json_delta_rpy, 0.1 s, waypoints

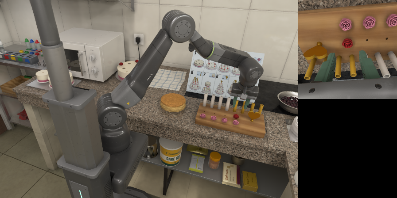R 409 -521 135, 26 0 -97, -1 100 0, 42. Base. Camera -577 -417 743, 78 30 -54, 35 -94 -1

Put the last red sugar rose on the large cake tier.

{"arm": {"position": {"x": 11.1, "y": -1.1, "z": -15.0}}, "base": {"forward": 0.6, "left": -0.1, "turn_left": 0.0}}
